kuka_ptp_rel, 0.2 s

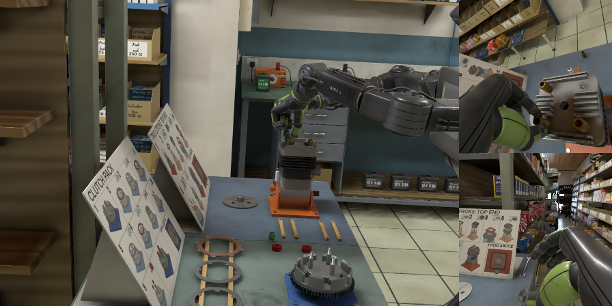R joints 59 84 -72 108 -165 0 -74, 539 -322 215, 48 62 -62, 86 -17 49, 47, tips 15 16 124, 21 78 126, 4 78 126, -13 78 122, -28 80 109. L joints 92 27 -82 81 94 -63 -5, 559 23 223, -1 1 -100, -51 86 1, 0, tips 16 -35 124, 16 -57 126, 7 -44 66, -10 -40 58, -21 -40 53. Torso joints 462. Base. Camera 733 1591 611, 0 -96 -27, -100 -1 5

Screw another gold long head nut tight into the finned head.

R: PTP_REL {A1 0.04, A2 -0.03, A3 -0.06, A4 -0.06, A5 0.00, A6 -0.04, A7 0.00}
R: GRIP(46.8)
L: PTP_REL {A1 -2.43, A2 -4.69, A3 4.88, A4 -11.67, A5 10.03, A6 -9.02, A7 -27.45}
L: GRIP(0.0)
L: SET_middle({middle_x 0.1, middle_y -1.1, middle_z -1.8})
L: SET_little({little_x -0.5, little_y -1.0, little_z -1.9})
